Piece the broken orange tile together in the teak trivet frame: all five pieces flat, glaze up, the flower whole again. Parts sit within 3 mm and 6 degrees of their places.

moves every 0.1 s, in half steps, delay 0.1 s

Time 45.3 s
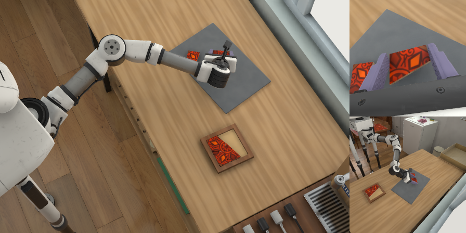C564 R534914518513560579599500484062e441866490

R510486394500536500500
R510492392499536502500
R510494392499534502500
R511496390500532500500
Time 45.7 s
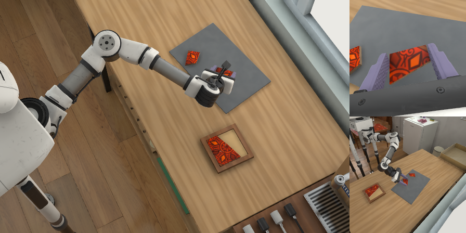C564 R537911495533560573591500459062e438860491

R511498390500532500500
R511500390500532500500
R511500390500532500500
R511502390500532500500e518492479
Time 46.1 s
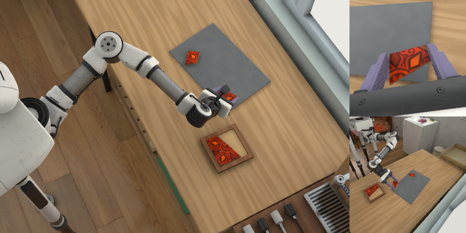C564 R539910471549560563579500438062e440859489

R511504387499534502500
R510506389499534502500
R511508390500534500500
R510512397500534500500
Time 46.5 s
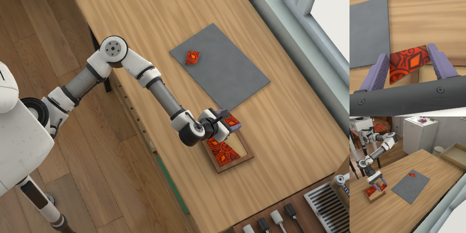C564 R542911447563560549561500421062e445858484

R508516409500532500500
R507522429498528499500
R505526451500522500500
R503524476500512500500
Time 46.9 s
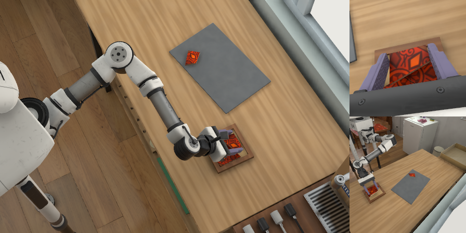C564 R544916428573560533540500409062e450861480

R499518492
hold
R500502500
R500500500
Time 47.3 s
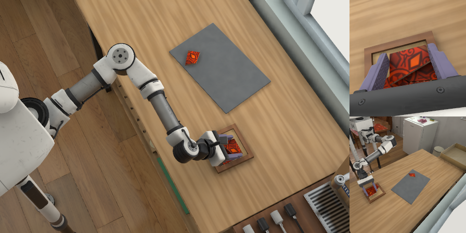C564 R544918427574560531539500408062e450863480

hold
R502500501
R507500504e500494497
R513500506
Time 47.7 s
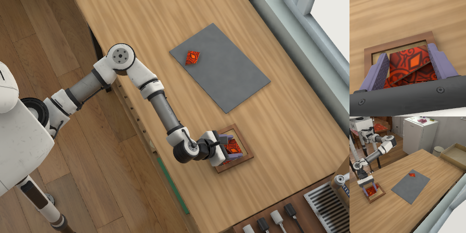C564 R545918428574560531539500408062e450862480

R518502507
R519504509
R513506506
R507506504
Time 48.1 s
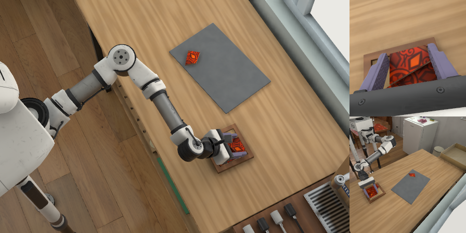C564 R548919429574560531539500408062e451863479

R503508500
R501508498
R500508500
R500508500
